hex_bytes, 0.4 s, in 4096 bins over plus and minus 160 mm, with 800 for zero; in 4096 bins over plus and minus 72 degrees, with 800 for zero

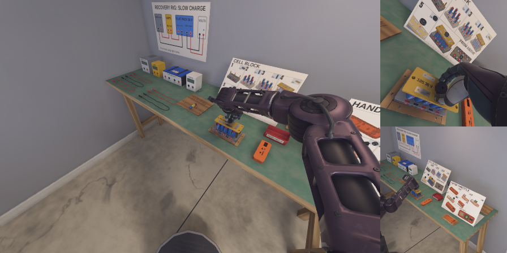R 202 431 485, 0 100 0, 79 0 62, 27, tips 12 20 105, 21 59 105, 5 59 105, -8 36 47, -18 35 43. Base. Camera 527, 0 70 71, 100 0 0

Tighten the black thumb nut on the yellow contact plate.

7F78007FC8007FE31D8908087CD80180383480380083C8038017ED83C8017EC82C800800800
